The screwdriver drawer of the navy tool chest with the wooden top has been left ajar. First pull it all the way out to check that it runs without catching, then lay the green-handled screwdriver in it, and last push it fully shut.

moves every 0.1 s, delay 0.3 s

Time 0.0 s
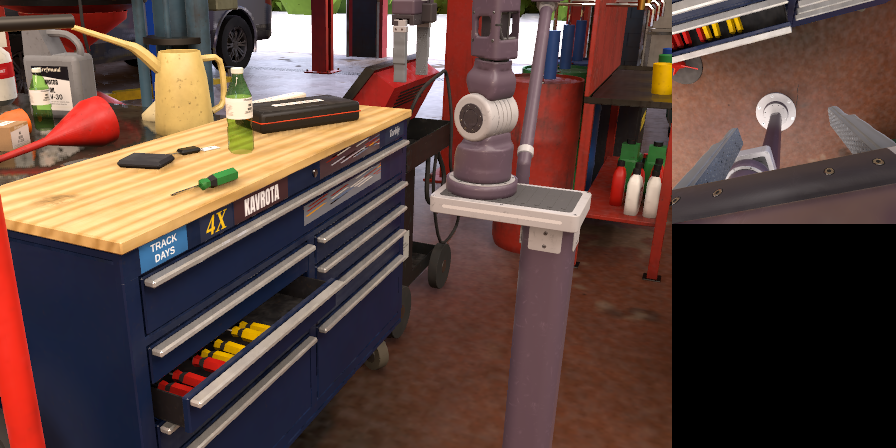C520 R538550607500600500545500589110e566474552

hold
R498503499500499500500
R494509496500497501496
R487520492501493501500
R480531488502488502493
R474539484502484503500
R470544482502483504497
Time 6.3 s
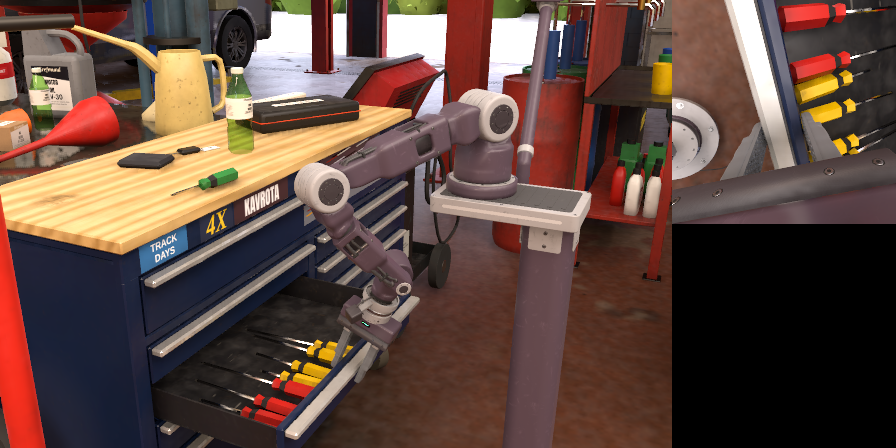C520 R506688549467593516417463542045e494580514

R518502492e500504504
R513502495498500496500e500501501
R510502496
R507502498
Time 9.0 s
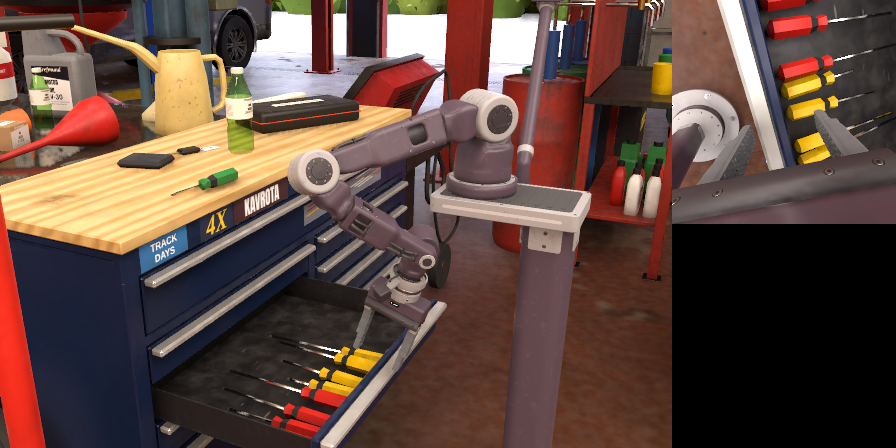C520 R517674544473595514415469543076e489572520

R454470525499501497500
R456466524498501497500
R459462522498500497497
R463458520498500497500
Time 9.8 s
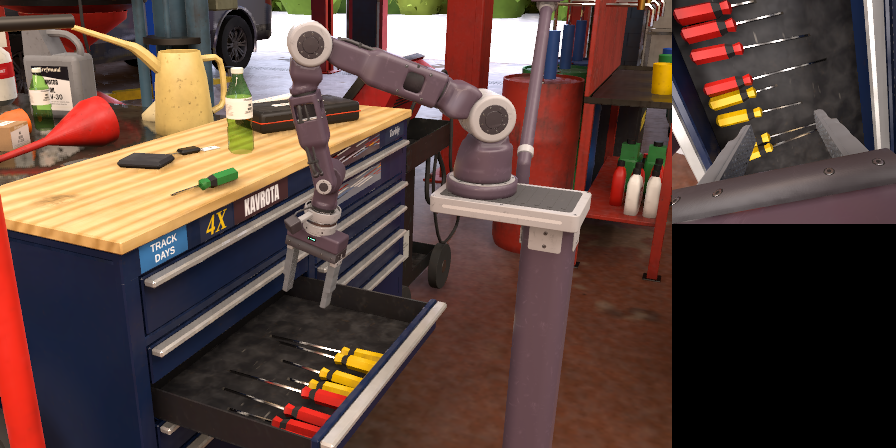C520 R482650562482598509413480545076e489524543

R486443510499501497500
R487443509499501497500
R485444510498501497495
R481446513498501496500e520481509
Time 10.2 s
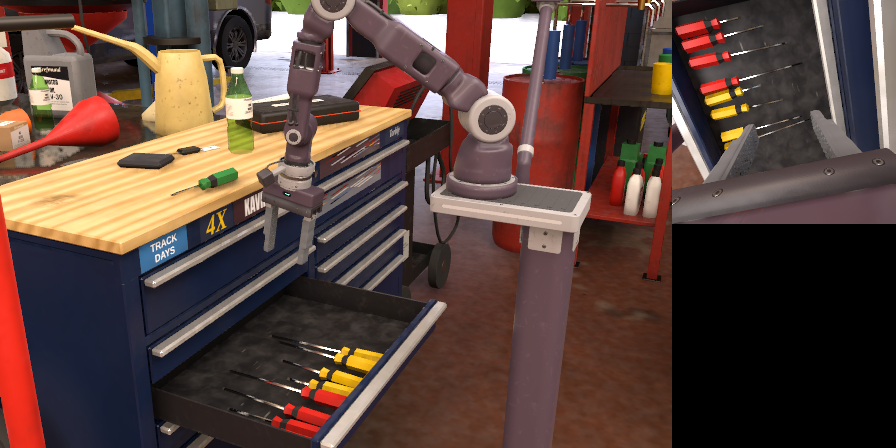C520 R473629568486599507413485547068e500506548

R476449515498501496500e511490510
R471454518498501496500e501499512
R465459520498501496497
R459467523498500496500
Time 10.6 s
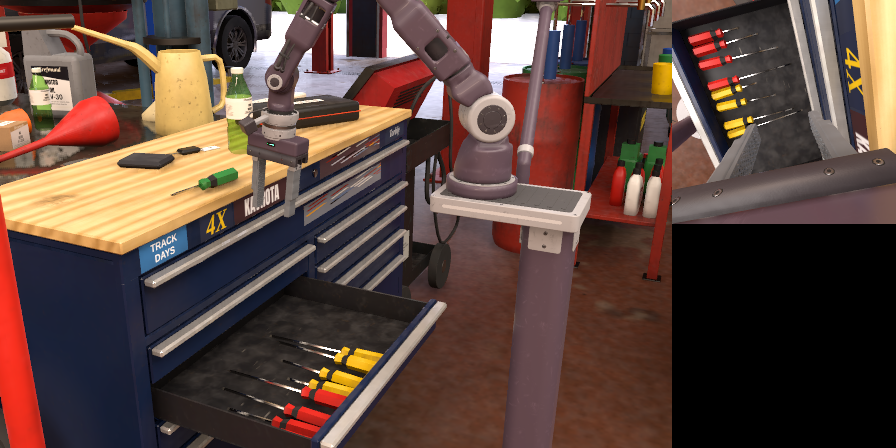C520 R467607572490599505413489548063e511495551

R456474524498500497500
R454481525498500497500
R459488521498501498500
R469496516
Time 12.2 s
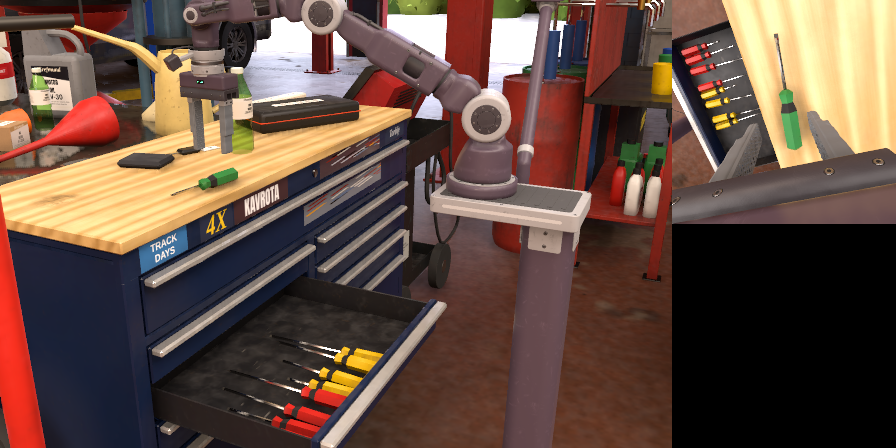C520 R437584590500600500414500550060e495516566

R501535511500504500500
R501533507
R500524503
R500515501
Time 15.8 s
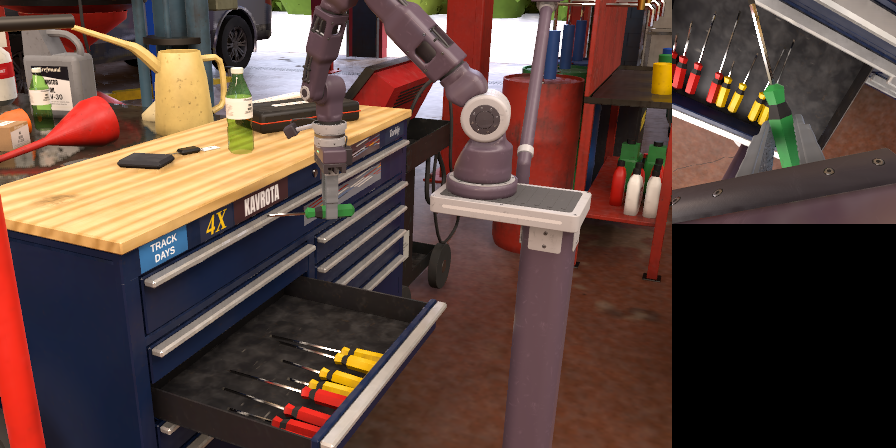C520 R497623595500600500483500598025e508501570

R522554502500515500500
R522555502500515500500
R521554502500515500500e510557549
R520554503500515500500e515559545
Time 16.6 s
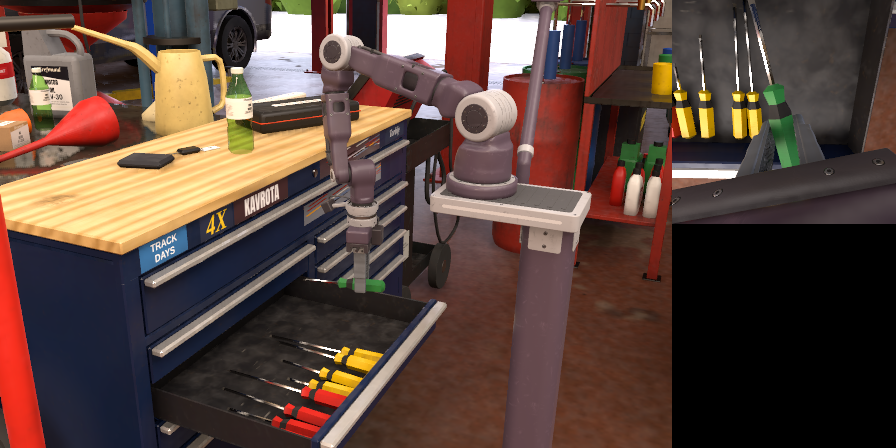C520 R513664597500600501522499598025e503540605

R504542501501508500500
R502534500500505500500
R501525500500504501500
R500516500
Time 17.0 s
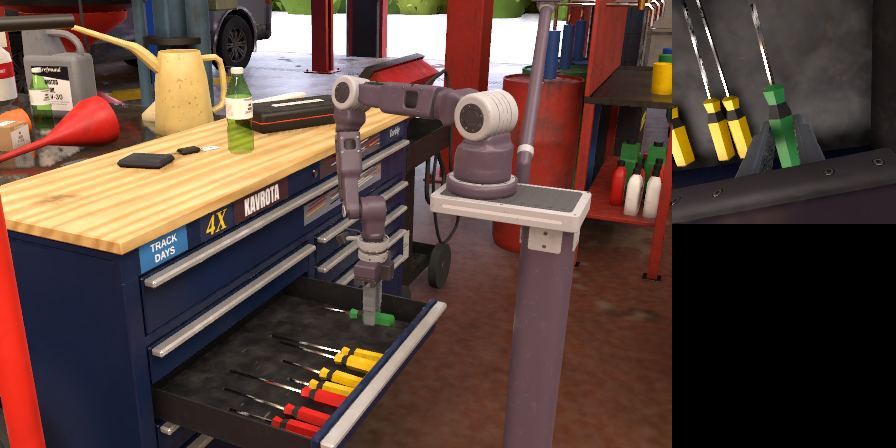C520 R519687597500600500540500592025e509562614

R500510500
R500505500
hold
hold
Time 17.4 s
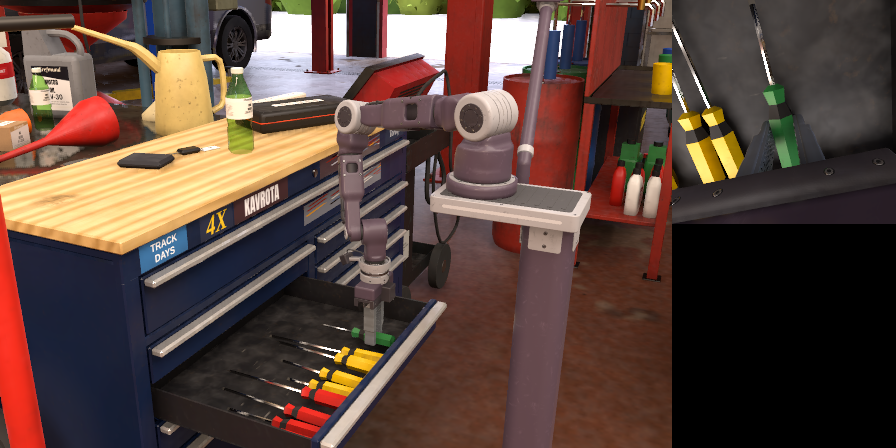C520 R520698598500600500545500589025e510573614

R500500500500500500500
hold
hold
hold
R500500500500500500519
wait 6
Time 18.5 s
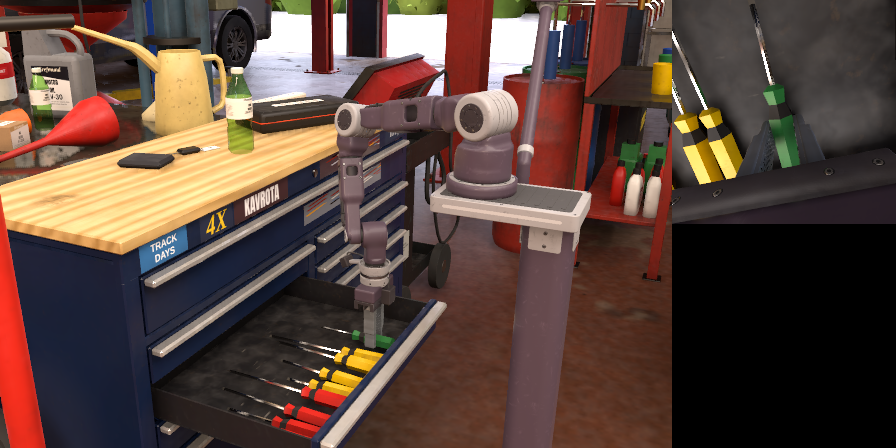C520 R520699597500600500545500589025e510573614

R500495500
R499489500
R499475500
R500463500
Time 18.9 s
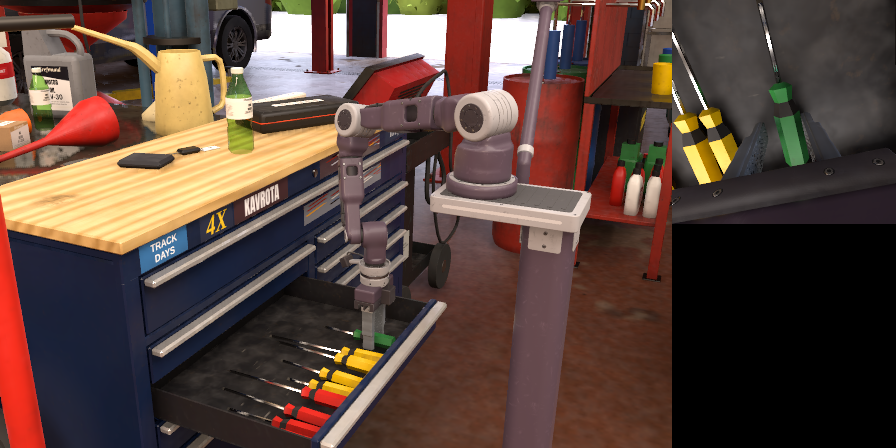C520 R520699597500600500545500589044e510573614

R500454496
R501452491500500500491
R501460475
R502473460500500499483e492488492
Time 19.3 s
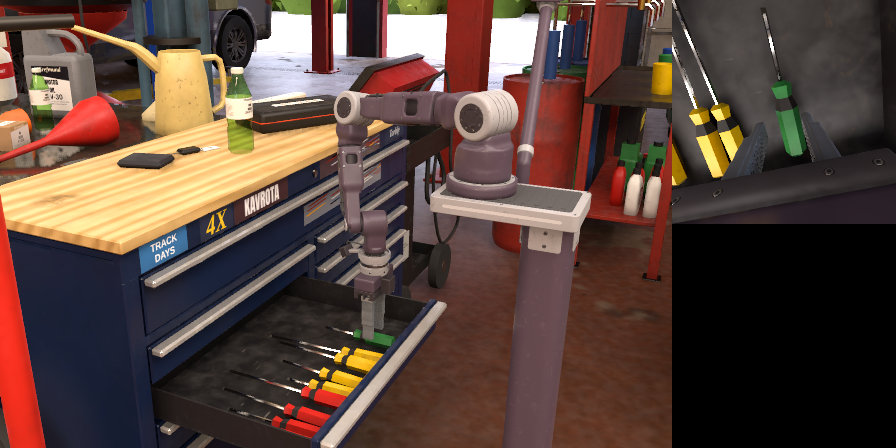C520 R520690597500600500545500589044e510565615

R502487447e487510488
R503495442500500500492e482524484
R504499440e478532478
R505500440499500500493e477535472
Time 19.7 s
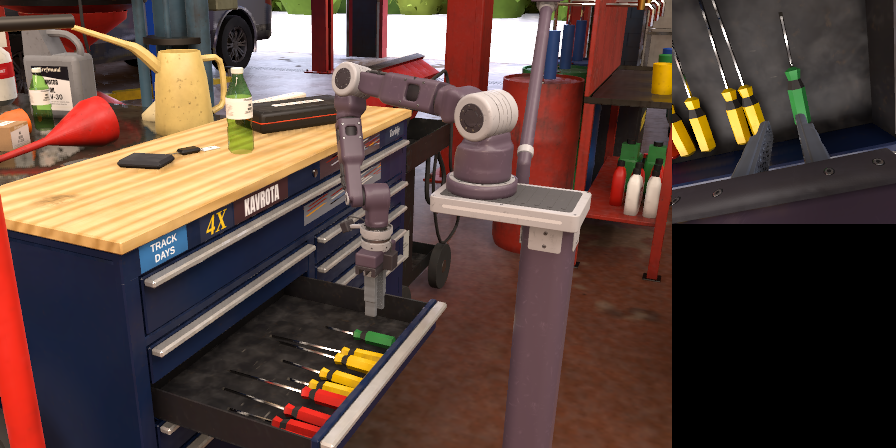C520 R520675589500600500545500589027e508553613

R506500440e477538466
R509500441499500500495
R514500443
R519501445499500500495
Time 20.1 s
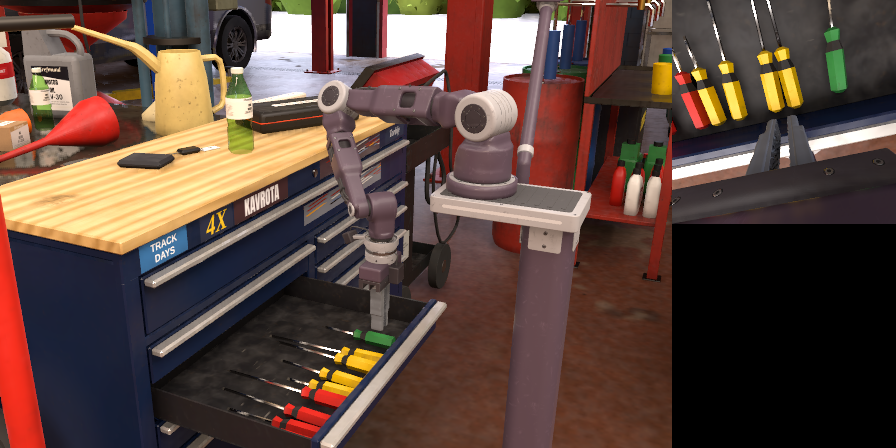C520 R522673567500600501545499589012e500564605

R523509454
R524520468e497541456
R516532483e498528464
R505538495e499516475
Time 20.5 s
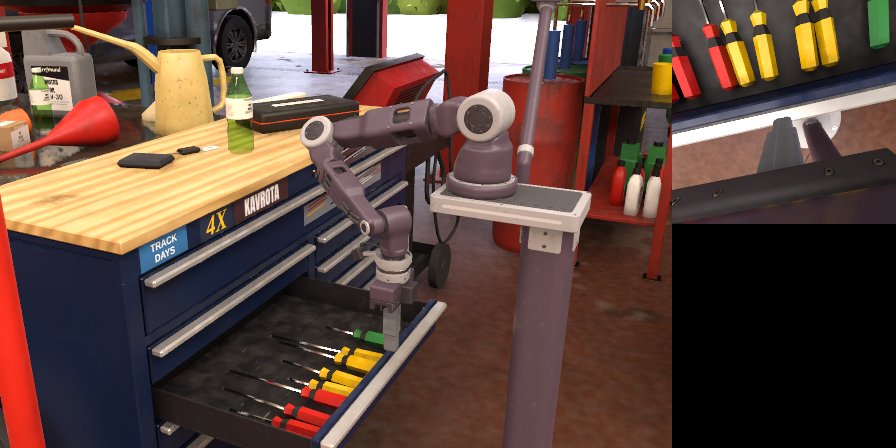C520 R527673544500600501545499589000e492580587

R495531503
R490517506
R490505505
hold
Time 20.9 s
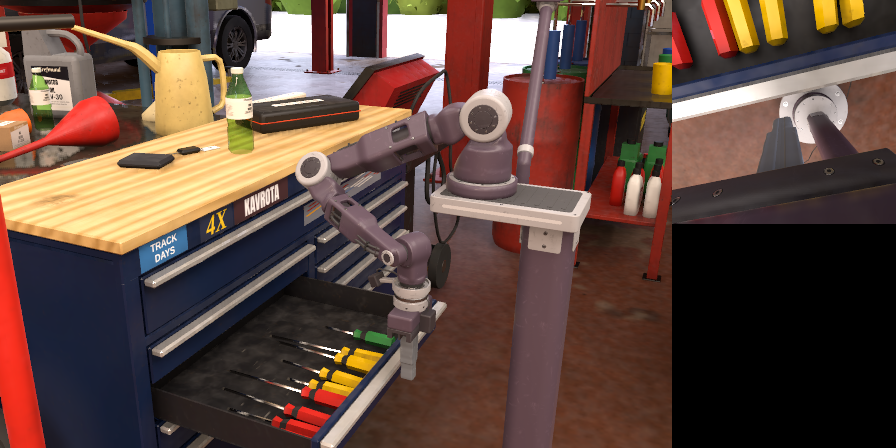C520 R533684536500600500545500589000e491592572

hold
hold
R496500502500500501500
R491500505
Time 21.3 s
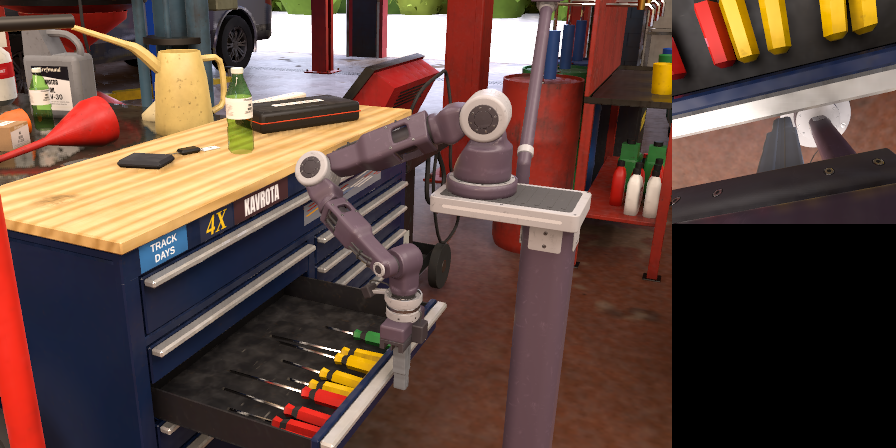C520 R530689537500600500545500589000e491591573

R484500509501500502500
R479500511502500503500
R467501517504500506500
R460501521504500508500e497482508
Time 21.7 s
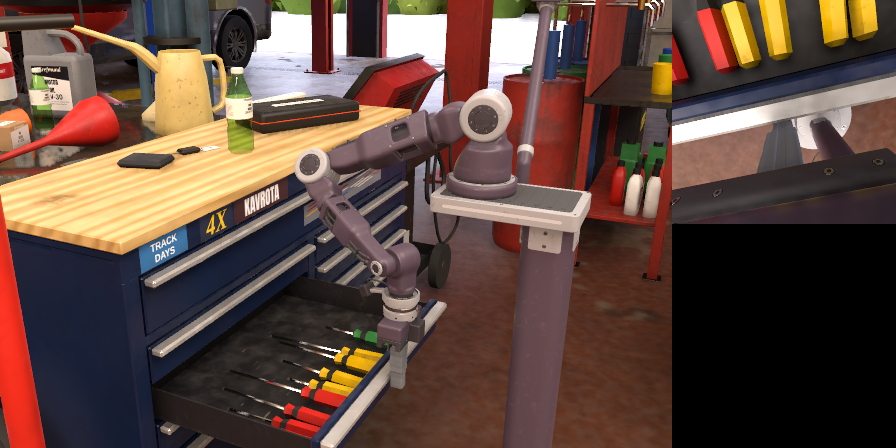C520 R528689538500600500545500589000e490590573

R451501525505500510500e497481510
R448502527505500510500e498481509
R446501528506500510500e497482507
R446501528506500511500
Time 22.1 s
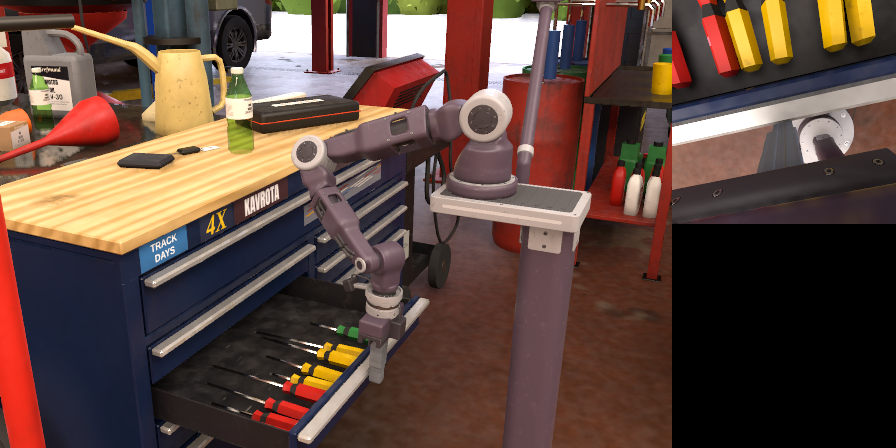C520 R516689545492600504545500589000e489584575

R446501528506500511500
R446500527505500511500
R446500527505500510500e500491504
R447499527505500511500
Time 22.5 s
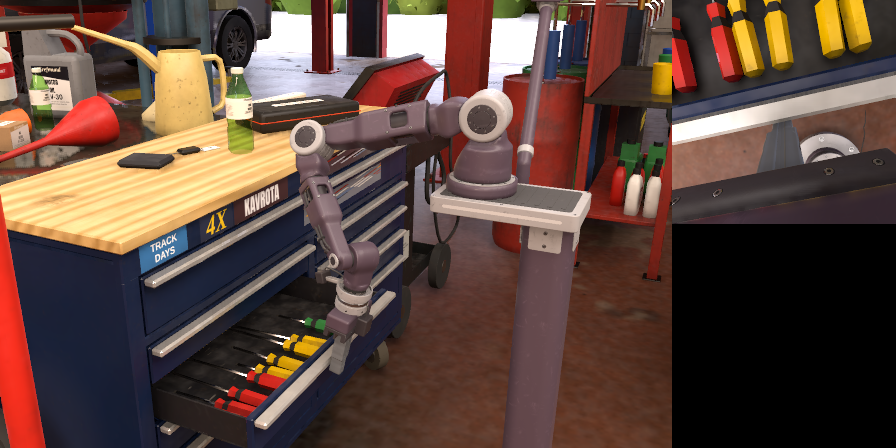C520 R496690555479597511545500589000e488577578

R447499527506500511500
R448499526506500510500
R449499526505500510500
R453499524504500510500e501504502
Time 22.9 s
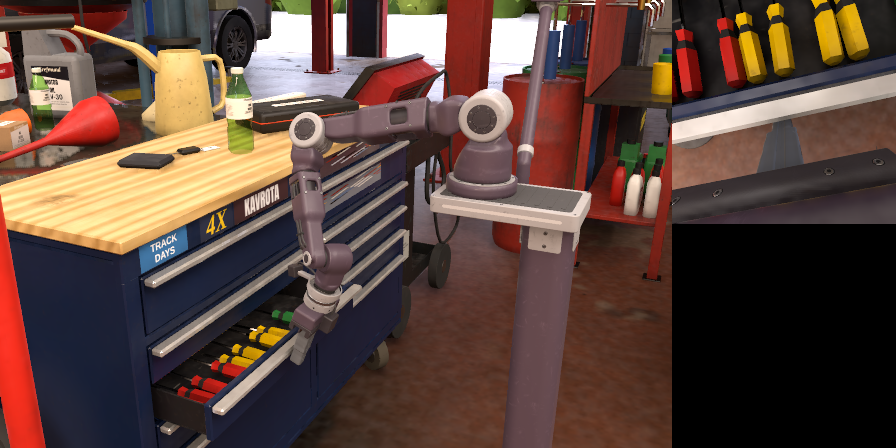C520 R476690565467593516545500589000e488573580

R462498520504500508500e502506502
R470498516504500506500
R480498510502500504500
R487498507
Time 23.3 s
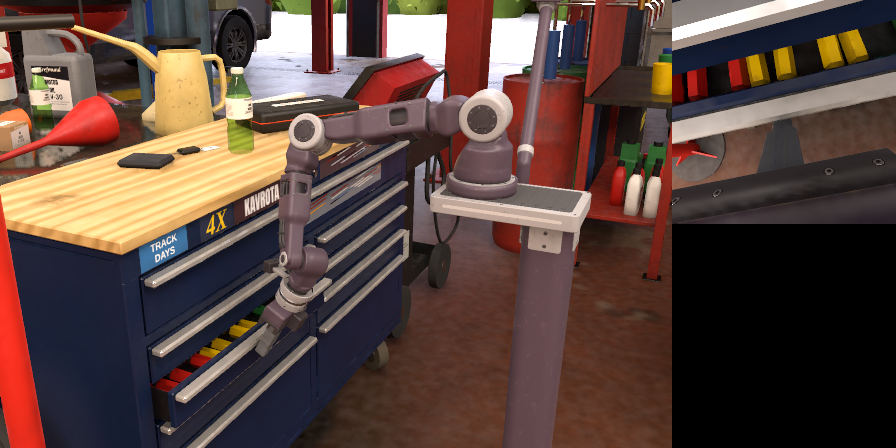C520 R456690574456587522545500589000e487573579

R491499504
R494500503
hold
R496500502501500501500
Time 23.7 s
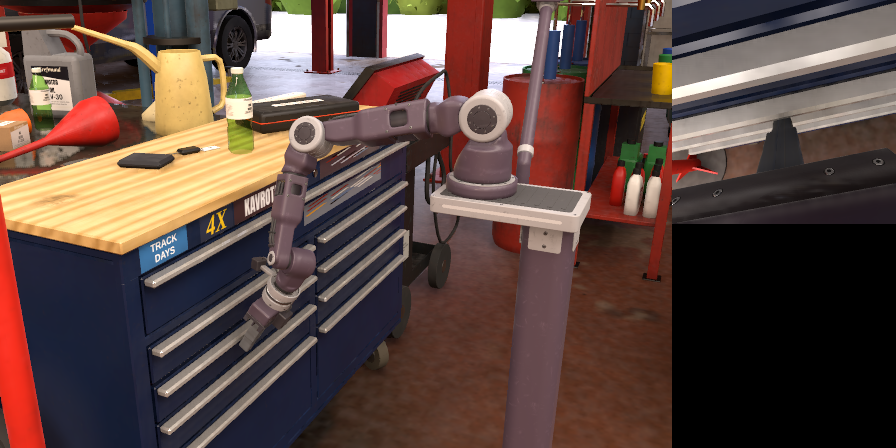C520 R449690579452584524545500589000e488575579

hold
hold
hold
R502496499500500501510
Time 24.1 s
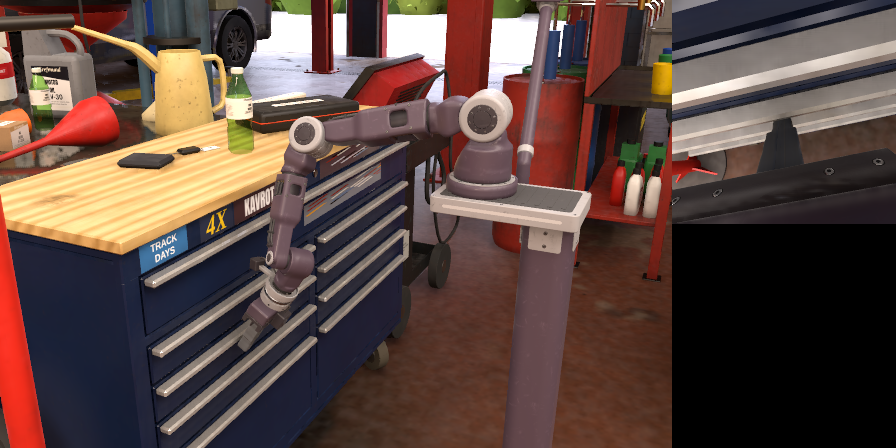C520 R448690579452584524545500589000e487575579

R508492496500500501540
R521484489
R532480483500500500540
R538477480500500500540
R538478480500500499538e499490502
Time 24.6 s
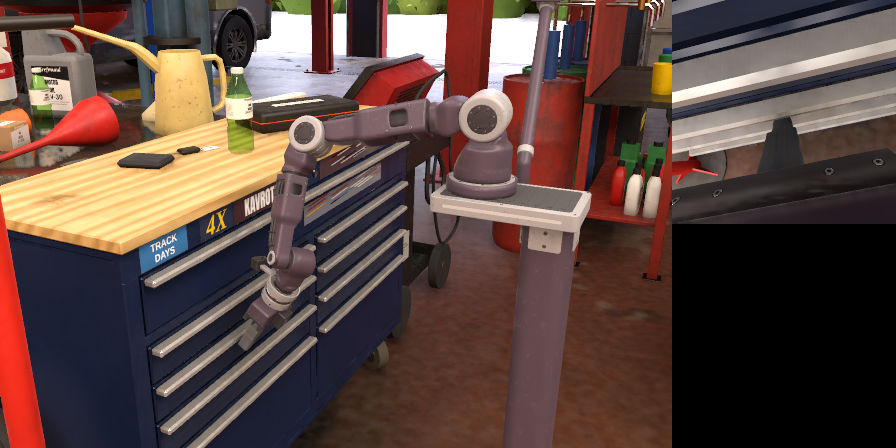C520 R449689578451584524545500589002e487574579

R530483484
R521490490
R511495495
hold
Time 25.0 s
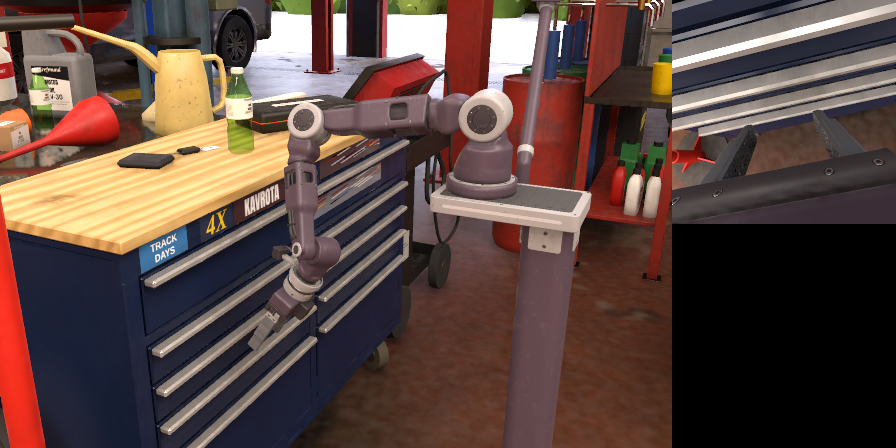C520 R462680572451584524545500589080e487568580

R501500499500500500500
hold
hold
hold
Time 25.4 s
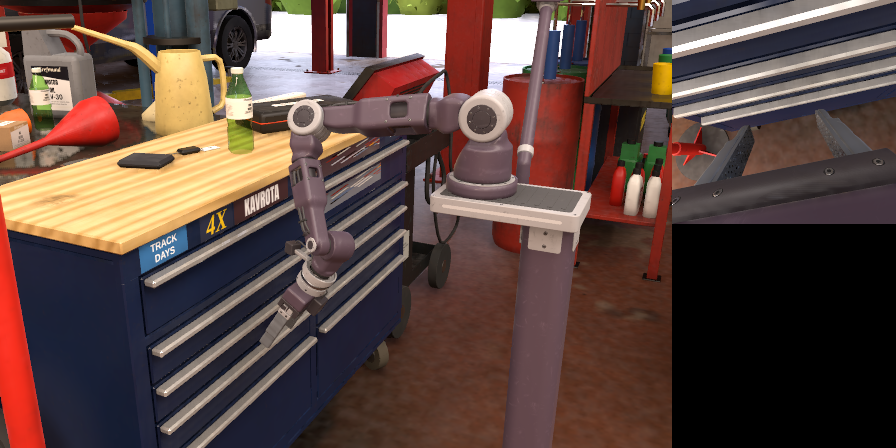C520 R467677569451584524545500589080e487567580

hold
hold
hold
hold
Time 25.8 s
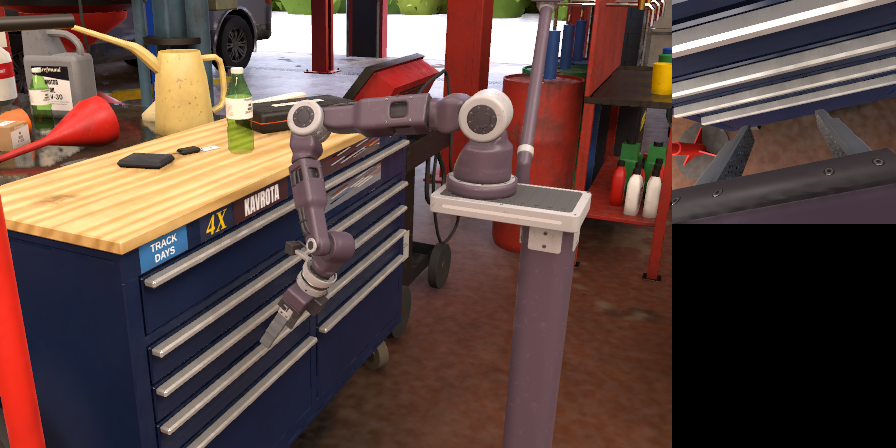C520 R467677569451584524545500589080e487567580

hold
hold
hold
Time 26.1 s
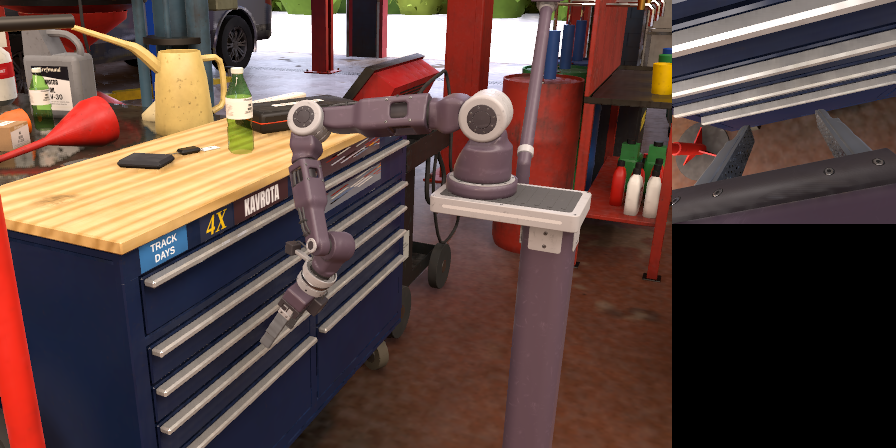C520 R467677569451584524545500589080e487567580

hold
hold
hold
hold
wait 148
done
